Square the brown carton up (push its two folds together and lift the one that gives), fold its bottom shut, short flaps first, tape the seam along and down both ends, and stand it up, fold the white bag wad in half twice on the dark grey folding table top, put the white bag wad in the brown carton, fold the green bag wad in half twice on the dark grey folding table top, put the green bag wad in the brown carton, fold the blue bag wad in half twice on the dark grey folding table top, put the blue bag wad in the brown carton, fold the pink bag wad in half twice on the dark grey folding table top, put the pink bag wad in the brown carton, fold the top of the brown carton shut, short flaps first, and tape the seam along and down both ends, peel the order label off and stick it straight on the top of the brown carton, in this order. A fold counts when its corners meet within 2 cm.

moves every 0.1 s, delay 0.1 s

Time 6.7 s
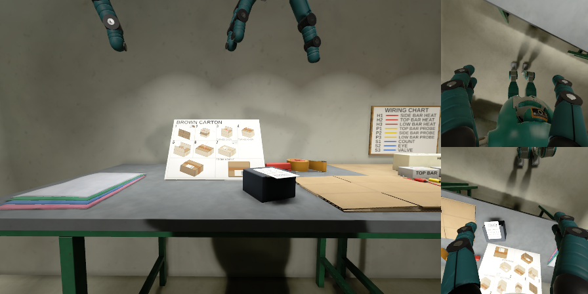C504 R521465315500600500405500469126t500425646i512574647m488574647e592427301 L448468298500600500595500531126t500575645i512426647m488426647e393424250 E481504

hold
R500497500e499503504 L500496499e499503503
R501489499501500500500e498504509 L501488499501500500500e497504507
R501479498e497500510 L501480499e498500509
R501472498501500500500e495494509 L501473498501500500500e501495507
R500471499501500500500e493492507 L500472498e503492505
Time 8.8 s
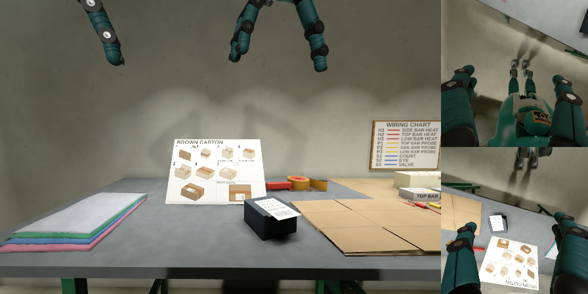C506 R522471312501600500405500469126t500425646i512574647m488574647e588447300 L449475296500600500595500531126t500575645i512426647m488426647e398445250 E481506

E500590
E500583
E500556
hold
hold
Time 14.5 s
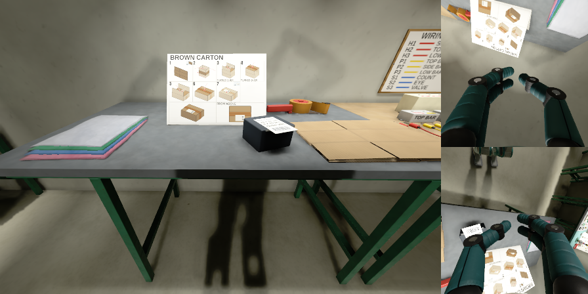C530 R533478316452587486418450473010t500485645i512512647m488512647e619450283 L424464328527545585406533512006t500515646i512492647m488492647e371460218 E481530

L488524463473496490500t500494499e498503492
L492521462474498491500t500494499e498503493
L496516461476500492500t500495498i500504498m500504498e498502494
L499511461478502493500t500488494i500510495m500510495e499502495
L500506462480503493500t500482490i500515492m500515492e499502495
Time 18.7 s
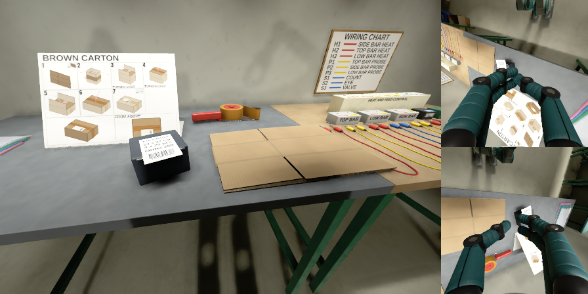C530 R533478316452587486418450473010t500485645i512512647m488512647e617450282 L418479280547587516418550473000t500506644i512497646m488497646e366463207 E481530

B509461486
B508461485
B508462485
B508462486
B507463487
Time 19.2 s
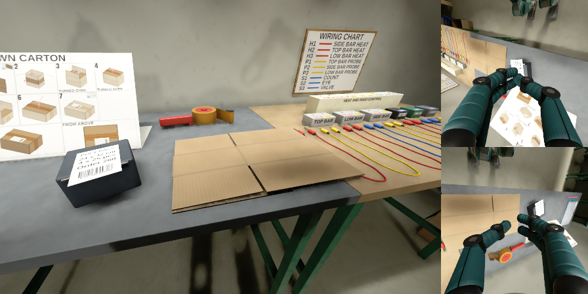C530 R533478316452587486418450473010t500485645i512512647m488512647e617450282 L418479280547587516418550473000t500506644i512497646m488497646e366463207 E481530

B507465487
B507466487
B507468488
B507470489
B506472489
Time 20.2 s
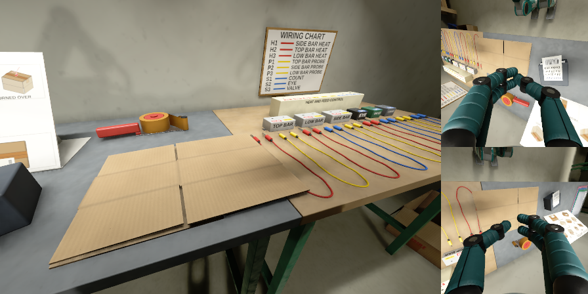C530 R533478316452587486418450473010t500485645i512512647m488512647e619450283 L418479280547587516417550473000t500506644i512497646m488497646e368463208 E481530

B503485494
B502488496
B502491497
B502494497
B501496498
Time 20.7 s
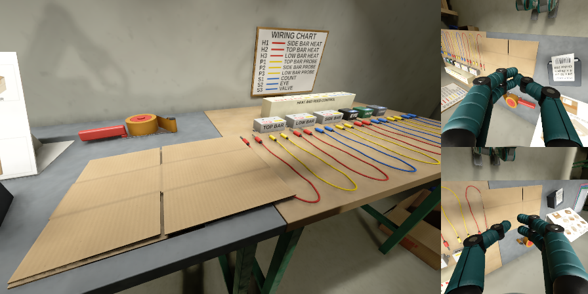C530 R533478316452587486418450473010t500485645i512512647m488512647e619450283 L418479280547587516417550473000t500506644i512497646m488497646e368463208 E481530

hold
hold
hold
hold
hold
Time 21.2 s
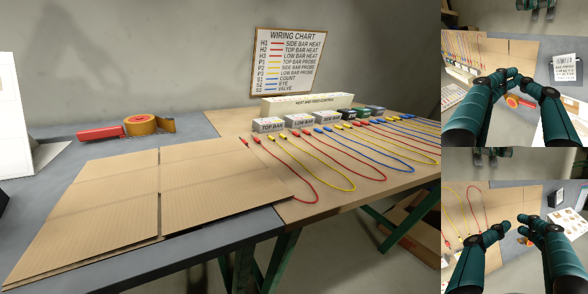C530 R533478316452587486418450473010t500485645i512512647m488512647e619450283 L418479280547587516418550473000t500506644i512497646m488497646e368463208 E481530

hold
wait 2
E506501
E526502
E556504
E581506
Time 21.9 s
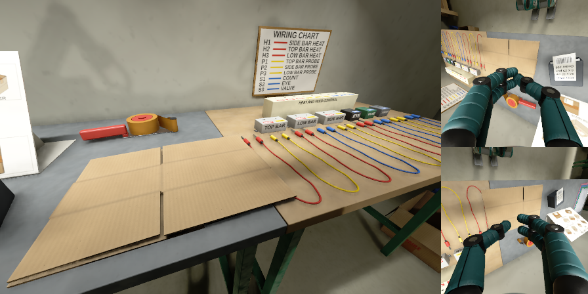C531 R536478315452587487417450476010t500485645i512512647m488512647e621450279 L420479282548587514417550476000t500506644i512497646m488497646e368463212 E483530

E588507
E573506
hold
hold
hold
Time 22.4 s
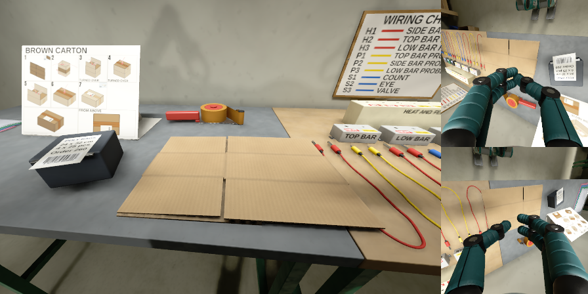C532 R566478295450587506414450509010t500485645i512512647m488512647e631450229 L446478308550587495414550509000t500506644i512497646m488497646e371462263 E505532

hold
hold
hold
hold
R503523509500500502500 L503523509498500501500
R506545518500500505500 L506546517496500503500
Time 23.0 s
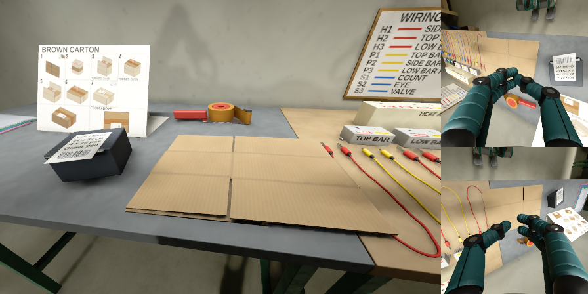C532 R567478294450586508414450511010t500485645i512512647m488512647e631450226 L448479310550587494414550511000t500506644i512497646m488497646e372462266 E507532

R508556522500500506500 L509557521495500503500
R508553522501500506500 L509554521496500503500
R507553521501500506500 L507555519496500504500
R507553520501500506500e498525511 L507554520497500504500
R508554521501500505500e496526513 L507555520496500503500
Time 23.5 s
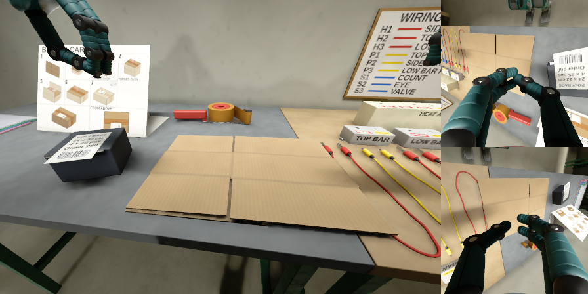C532 R571505304442581508420441511010t500485645i512512647m488512647e632462229 L452506320545588487411546508000t500506644i512497646m488497646e378476274 E507532

R508554522501500505500e494530514 L508555520496500503500
R507554521501500505500e492533515 L508555520496500504500
R507553521501500505500e489535516 L507554520497500504500
R508553521501500506500e486536518 L507554520497500503500
R507550520501500505500e484534518 L507550519497500503500
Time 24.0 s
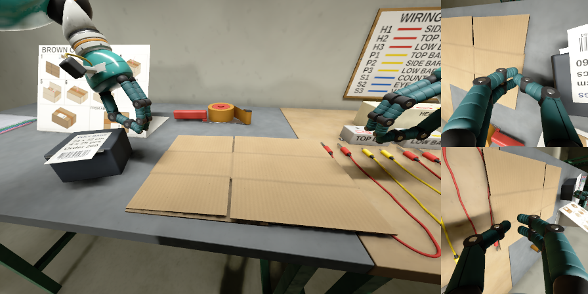C532 R575537316433573508427432509010t500485645i512512647m488512647e628479238 L456539332539590479409540504000t500506644i512497646m488497646e391489282 E507532

R504532512501500503500e489521511 L504531511498500503500
R501510504 L501510503
L499499500
L500501499500500500500
hold
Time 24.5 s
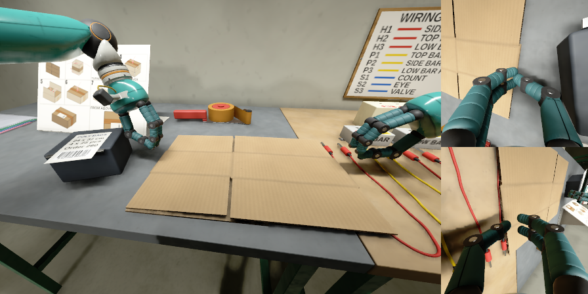C532 R576548321430571509430429508010t500485645i512512647m488512647e623488243 L458549336536590476408538503000t500506644i512497646m488497646e399494285 E507532

hold
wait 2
R500499500
hold
hold
R499513500 L497513500
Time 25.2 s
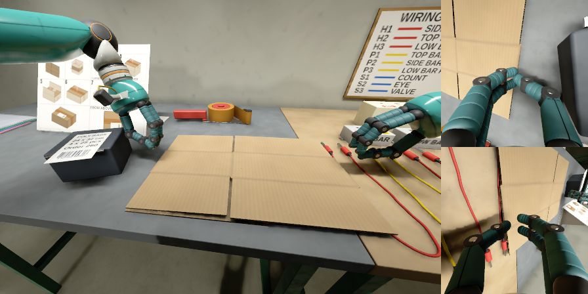C532 R576548321430571509430429508010t500485645i512512647m488512647e623488243 L458549336536590476408538503000t500506644i512497646m488497646e399494285 E507532

R498525500 L494525500
R498525500 L496525500
R499515501 L498515501
R500510500 L499510500
R500508500 L499509499
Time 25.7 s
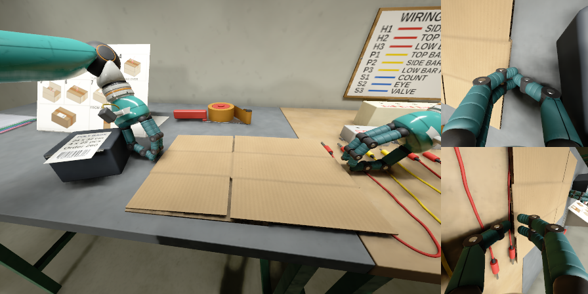C532 R576557321430570509430429508010t500485645i512512647m488512647e621493244 L456558336536590476408538503000t500506644i512497646m488497646e400498284 E507532

R500505501 Lt500491496i500508496m500508496
L500509499t500483490i500515492m500515492
Lt500479487i500518489m500519490
Li500517490
Lt500482489
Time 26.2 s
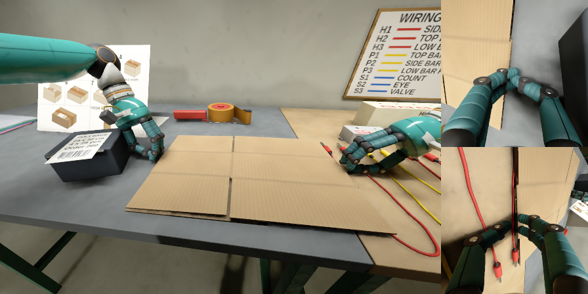C532 R576559321430571509430429508009t500487645i512512647m488512647e620495244 L457559336537590477408539504000t500501642i512500645m488498644e400499284 E507532

Li500516491m500517492
hold
R499500503
hold
Lt500488493i500512494m500513495
Rt500498501 Lt500494497i500507497m500508498
Lt500500499i500502499m500503500
R500501501 Lt500505501i500498500m500499501
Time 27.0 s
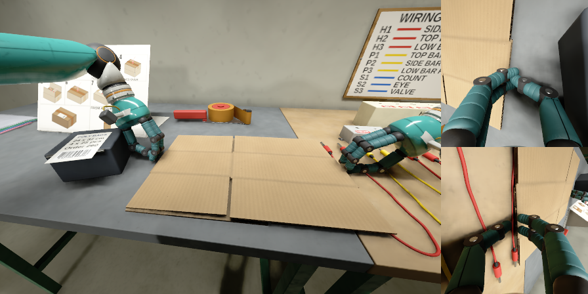C532 R576559321430571509430429508009t500487645i512512647m488512647e620495245 L457559337537590477408539504000t500502643i512499645m488498645e400499284 E507532

R500503501 Li500498500
R500504501
Rt500497501 Lt500494497i500506497m500507498
Rt500496502 Lt500485492i500514493m500514494
Rt500495502 Lt500481489i500517491m500518492
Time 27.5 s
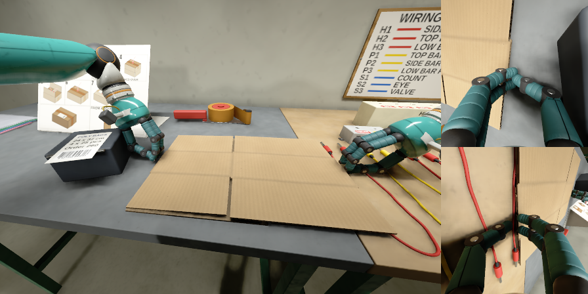C532 R576559321430571509430429508007t500488645i512512647m488512647e620495245 L456559337537590477408539504000t500504642i512498645m488497644e400499284 E507532

hold
R496502502t500494502 L500507500
R491500502t500493502 L502507499t500483490i500516491
R488499502 L504508499m500517492
R487499502t500494502 L506508499
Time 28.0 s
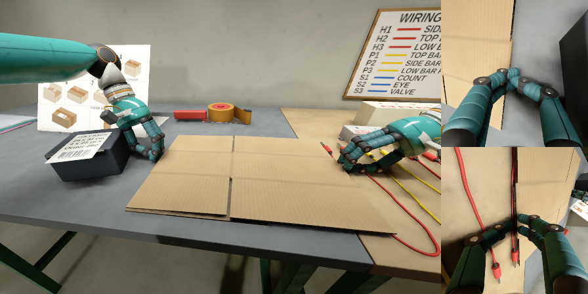C532 R575559321430571509430429508007t500488645i512512647m488512647e620495245 L457559337537590477408539504000t500501641i512500644m488499644e400499285 E507532

R487499502t500495502 L506508499t500486491i500513493m500512494
R487499502 Lt500492495i500508496m500506498
R489499502 L502507499t500498499i500503499m500500502
Rt500499501 Li500503499
Rt500501500 Lt500493497i500505498m500503500
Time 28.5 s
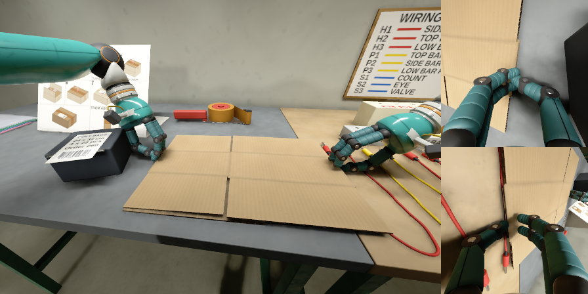C532 R569558322430571509429430508014t500481647i512512647m488512647e619495246 L458559336536590477408538503000t500503642i512501644m488503642e401499285 E507532

Rt500503500 Lt500491495i500506497
Rt500504499 Lt500490495i500507497m500504499
R493502501t500505499 Lt500489495i500508496m500505499
R491501501t500505499 Lt500489495m500506498
R489498501t500506499 Lt500488494i500509495
R487493502 Lt500487494m500507498
R487489502t500508498 Lt500487493i500510495m500507497
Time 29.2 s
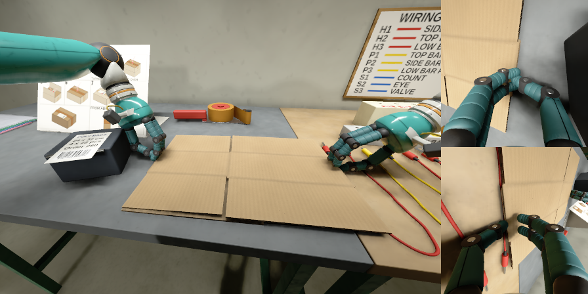C532 R568557322431572509429430509015t500480647i512512647m488512647e619495245 L458559336536590477407538503000t500503642i512502644m488504642e401499285 E507532

R487486502t500511497 Lt500486493m500507497
R487487502t500513496 Lt500485492m500508497
R487489502t500514496 Lt500484491i500511494m500508496
R486490502t500515495 Lm500509496
R486490502t500516495 Lt500483490i500512493
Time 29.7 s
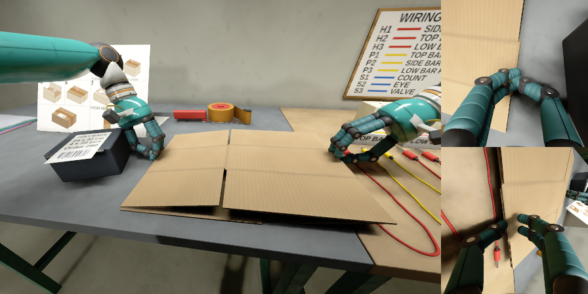C532 R567551322431572509428431509015t500480647i512512647m488512647e620492245 L458559337536591477407538503000t500503642i512502644m488505642e401499285 E507532

R486490501t500516495 Lm500509495
R485490501t500515496 Lt500482489i500513493m500510495
R486493501t500514496 Lt500481489
R487497501
R487500501
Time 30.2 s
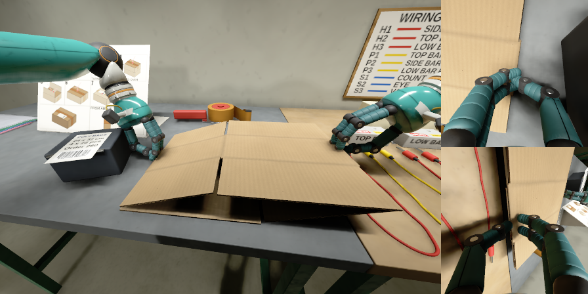C532 R566546323431572510428431509006t500489644i512512647m488512647e621489245 L457559337536591477407537503000t500503642i512503644m488505642e401499285 E507532

Rt500507498
Rt500505499
R486498501t500504500 L506506498
R485490500t500503500 L506503497500501498500
R485483500t500503501 L507500497501500496500
R488482499t500502500 L510497496501500495500e495500497
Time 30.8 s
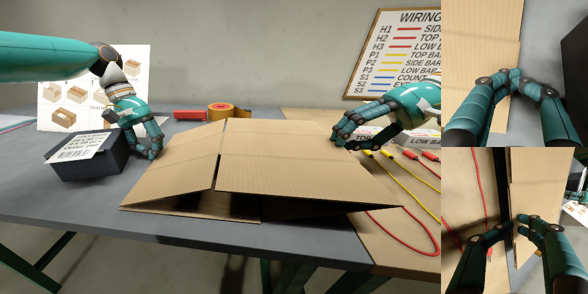C532 R565544323431572509429430509005t500490644i512513647m488512647e622488245 L457558337536591478407538503000t500503642i512503644m488505642e400499284 E507532

R493482498t500502500 L515497496502500493500e496501496
R498483499t500501500 L520497496503500491500i500514492m500511494
R501483499t500500501 L524499494504499489500
R502485497t500499501 L527500493504499487500
R502486497t500498501 L529499493504499485500
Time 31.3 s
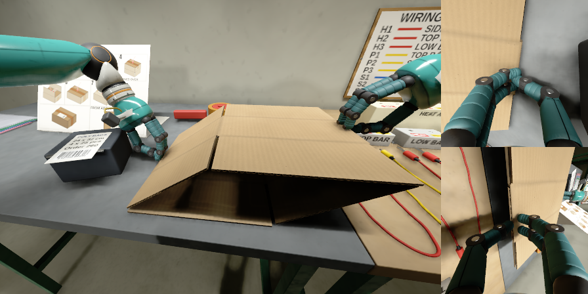C532 R565534322431571509429430508005t500490645i512513647m488512647e624484244 L462557335545588482411546504000t500504643i512503644m488505643e397501281 E507532

R502487497t500497501 L530499493505499484500
R501488497 L530499493505499485500
R499488497t500501500e502491498 L530499494505500486500
R496488496t500502499 L527499495504500489500
R491489496t500503499 L523499495
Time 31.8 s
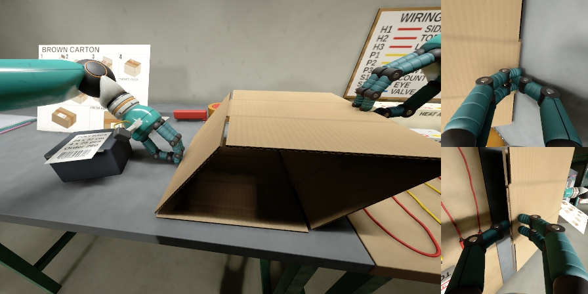C532 R569524321430571509430429508013t500484647i512514647m488514647e625479242 L475557332566574490426567508000t500504643i512503644m488505643e395509275 E507532

R486492497t500504499 L518500496
R482493497499500500500t500504499 L516499497
R478496497i500497499 L512498498
R474498498t500504499i500495499m500497499 L508498498
R471501498499499499500m500495499 L493491493t500484490i500510494m500508495
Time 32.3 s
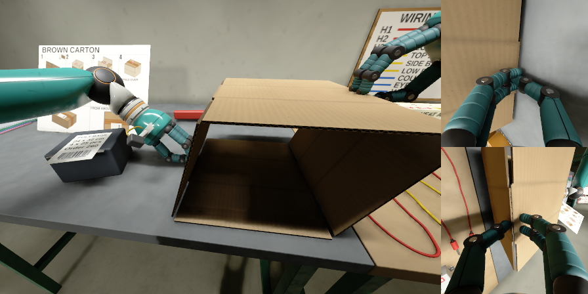C532 R562517320430570510430429509014t500485646i512517648m488516647e626476242 L482558330569571491429570509000t500504643i512504644m488505643e398511275 E507532

R469504498499499497500t500503499i500493498m500494498 L471480483t500498497i500496499m500494500
R468506498499500495500i500491497m500493498 L454472477t500515502i500483502m500479503
R469507498498500493500i500490497m500492498e490494516 L449470476t500520503i500479502m500474503e454476472
R471511498498500491500i500489497m500491497 L453472480t500521504i500480502
R473514497498499489500i500488496m500490497 L459474486i500487501
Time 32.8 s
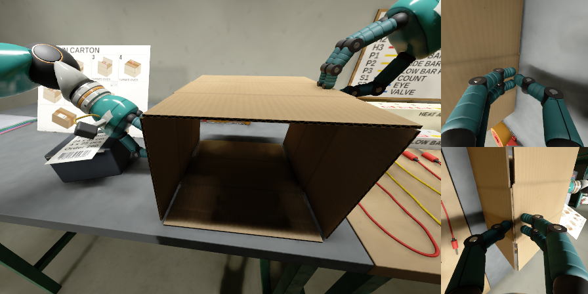C532 R547515320434574510426433509015t500486646i512518648m488518648e622475249 L466547321570571492429570509005t500512643i512490646m488490645e381504266 E507532

R475518496497499488500i500486496m500488496 L461475490
R478520496497499488500t500502499i500484495m500486496 L457477491t500506501
R481522495497499489500t500502499i500489496m500489496 L461476491500500499500
R485524495497499489500t500504499i500490497m500490497 L463475492t500501500
R488524496496499488500t500504499 L464475492
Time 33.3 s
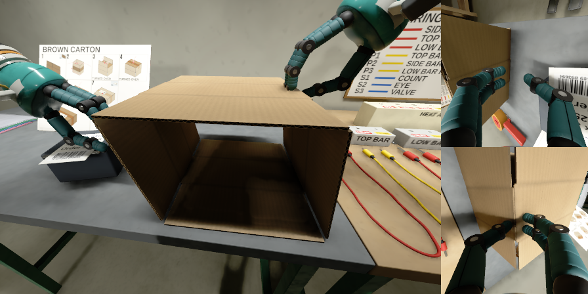C532 R534516321445583509418444510017t500488645i512522648m488522648e615472258 L445534315570571492430571509030t500524646i512477647m488477647e368492254 E507532

R486514501499500490500i500493498 L464475491t500499500e486473482
R486503502500500493500t500495501i500499501m500500501 L471480493
Ri500501502 L485492496
Ri500502502
hold
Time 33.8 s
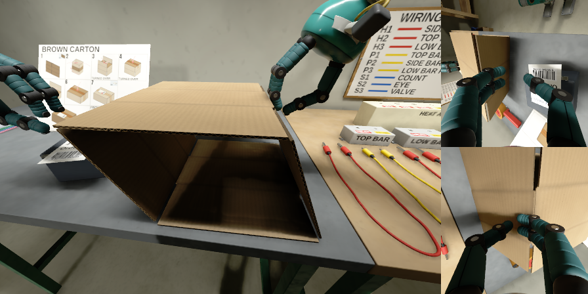C532 R528523320457590506411456511007t500488645i512512646m488512646e608471265 L429523311570571492430571509029t500524645i512477647m488477647e362481246 E507532

Ri500501500
hold
hold
R499502499 L499502500
R499503498
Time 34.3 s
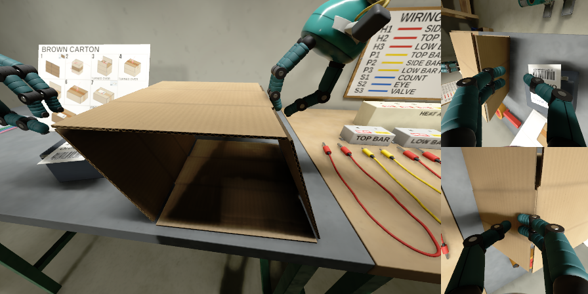C532 R528523320457590506411457511010t500486645i512513647m488513647e608471265 L429523311570571492430571509029t500524646i512477647m488477647e362482246 E507532

hold
hold
hold
R481506498499500496500 Lt500507500i500493500m500494500
R461511496499500493500e469496523 Lt500510500i500490500m500490500
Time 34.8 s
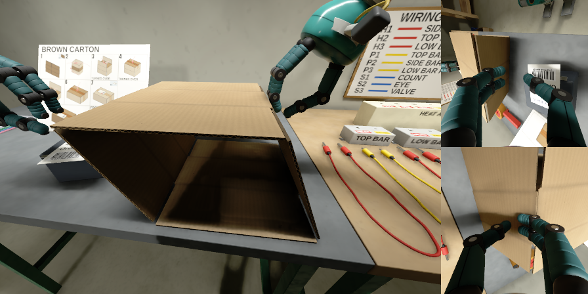C532 R527524320458590506410457512010t500486645i512513647m488513647e608471265 L428523311570571492430571509030t500524646i512477647m488477647e361482246 E507532

R452512496499499491500 Lt500509500
R457511497499499491500
R474507497
hold
R500501500 L501500500
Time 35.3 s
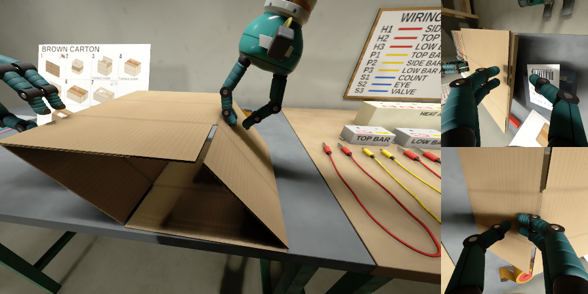C532 R508528318469595503406469511010t500486645i512513647m488513647e591470276 L429523311570571492430571509049t500534646i512467647m488467647e362482246 E507532

Rm500501500
hold
hold
Rm500501500
hold
hold
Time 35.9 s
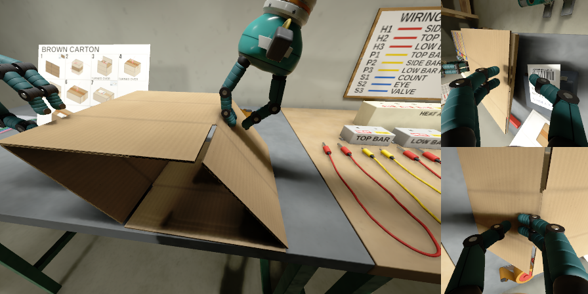C532 R508529318469595503406469511010t500486645i512513647m488513646e590470276 L429523311570571492430571509049t500534646i512467647m488467647e362482246 E507532

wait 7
Rm500501501
hold
R499500500
hold
hold
hold
hold
hold
Rm500502500
hold
hold
hold
hold
hold
R501500500
hold
Rm500500501
Rm500499500
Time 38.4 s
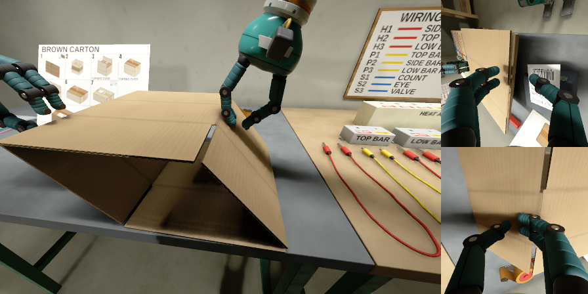C532 R508529318469595503406469511011t500486645i512513647m488514647e590470276 L429523311570571492430571509049t500534646i512467647m488467647e362482246 E507532

hold
R502498499t500495501i500504500m500504500
R514489498501500506500t500487500i500513500m500513500
R526480497502500512500t500481500i500519500m500520500 L502500500
R534477496502500514500m500516500 L512499502
R535478496501500515500 L523500505
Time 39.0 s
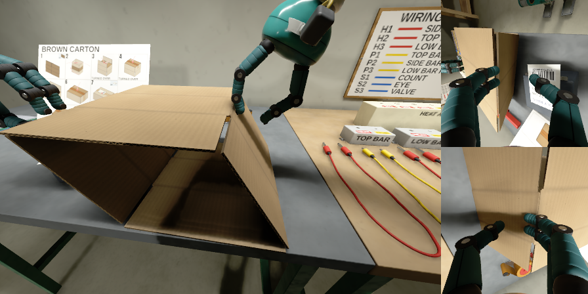C532 R516523317458591505410458511038t500471646i512527647m488527647e599470271 L429523311570571492430571509049t500534646i512467647m488467647e362482246 E507532

R536482496501500515500 L527500507
R539486496501500514500e536504465 L527500507
R543489495501500513500e532502464 L528500506
R546491495501499511500 L528500506
R550493495501499509500 L527500506
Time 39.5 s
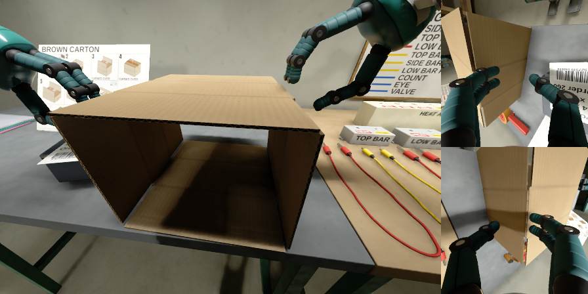C532 R537514314437577508424436509050t500466645i512533647m488533647e619472253 L444523315570571491430571509049t500534646i512467647m488467647e366487254 E507532

R549495495500500508500 L525501506500499500500
R531497496500500505500 L516500504
R511499498
R500500500
hold
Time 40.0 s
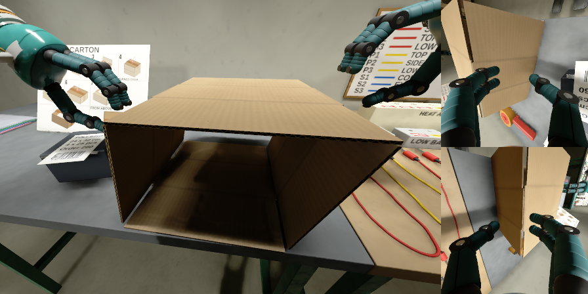C532 R553512313429570508430429508050t500466645i512533647m488533647e627473240 L452523316570571492430571508049t500534646i512467647m488467647e370490259 E507532

hold
hold
L501499500
R500500500
hold
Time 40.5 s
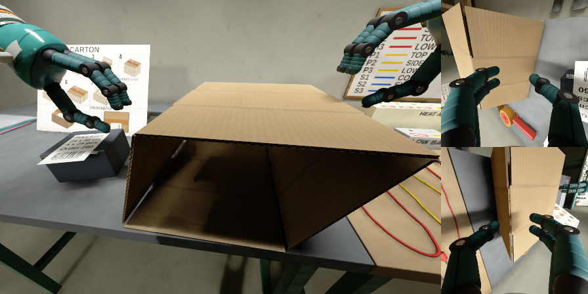C532 R553512313430571508430429508050t500466645i512533647m488533647e627474240 L452523316570571492430571508049t500534646i512467647m488467647e370490259 E507532

hold
hold
hold
hold
hold
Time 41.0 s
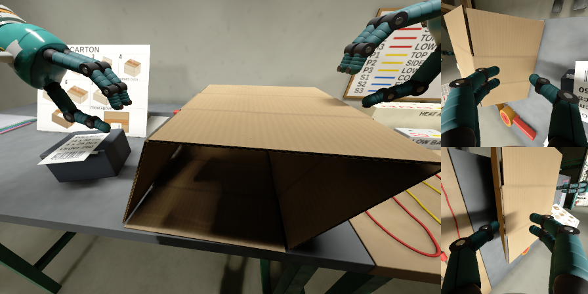C532 R553512313430571508430429508050t500466645i512533647m488533647e627474240 L452523316570571492430571508049t500534646i512467647m488467647e370490259 E507532

hold
hold
R501504498500501500500t500501500i500498500m500498500
R501509496500502500500t500510500i500490500m500490500
R501511495500502500500t500512500i500488500m500488500 L500499500
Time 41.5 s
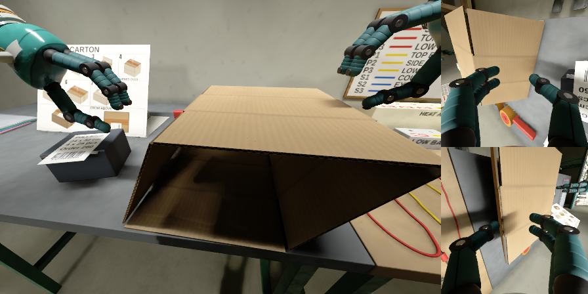C532 R553513312430571509430429509048t500466645i512532647m488532647e627474240 L452523316570571492430571508049t500534646i512467647m488467647e370490259 E507532

R501510496500502500500t500505500i500496500m500496500
R501510496500502500500t500507498i500494498m500494498
R499509497500502500500t500503500i500496500m500496500
R493506499t500507498i500494498m500494498
R486502501500501500500t500515495i500488497m500488497e497498506
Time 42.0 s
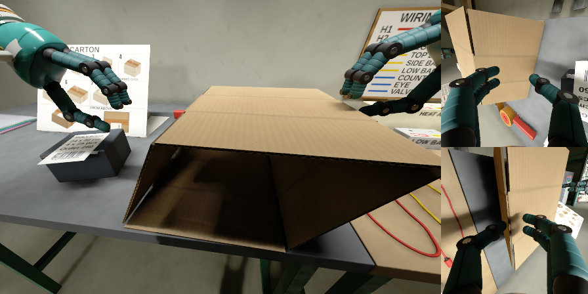C532 R553518310430571512430429512025t500478645i512521646m488521646e629475237 L452523316570571492430571508049t500534646i512467647m488467647e370490259 E507532

R481499503t500502500i500498500m500499500
R479496504t500500501i500500501m500500501
R477496503t500491504i500506502m500505502 L500501500
R475495503t500493503
R476496504t500493502
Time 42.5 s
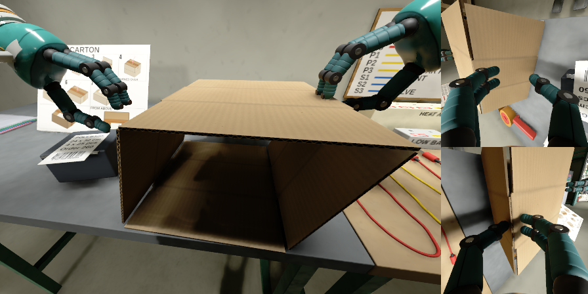C532 R542517312430571512430429512020t500481645i512518646m488518646e626476242 L452523316570571492430571508049t500534646i512467647m488467647e370490259 E507532

R479498504
R480500504500500499500
R480501503500500498500t500501499m500501500
R480503503499500496500t500503499
R479504504499500495500e487495518
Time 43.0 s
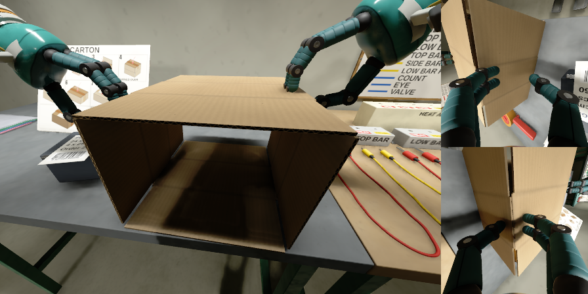C532 R530516314431572512429430512028t500476646i512522647m488522646e621476250 L452523316570571492430571508049t500534646i512467647m488467647e370490259 E507532

R478505504499500493500t500506498i500495499m500495499e484492521
R478506504498501491500t500506498
R475508504498500490500i500494499 Li500496501
R473512505498500490500 Li500492501m500494501
R470515504498500490500 Li500488502m500490502
